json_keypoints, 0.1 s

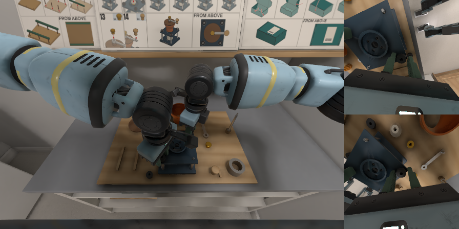R 459 -71 974, 0 0 -100, 85 -52 0, 32. L 354 34 974, 0 0 -100, -85 53 0, 32. Base. Head 0 46. Camera 178 0 1349, 70 0 -72, 0 -100 0
{"right": {"points": [459.2, -70.2, 1094.1, 437.3, -57.1, 974.0, 481.5, -84.1, 974.2]}, "left": {"points": [354.4, 34.7, 1093.8, 332.4, 47.8, 973.8, 376.5, 20.5, 973.9]}, "base": [0.0, 0.0, 0.000], "head": [0.001, 0.798]}

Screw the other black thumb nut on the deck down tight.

{"right": {"points": [459.3, -70.1, 1093.7, 437.3, -56.9, 973.6, 481.4, -84.2, 973.7]}, "left": {"points": [354.2, 34.4, 1093.8, 332.3, 47.6, 973.7, 376.4, 20.3, 973.9]}, "base": [0.0, -0.1, 0.000], "head": [0.001, 0.796]}
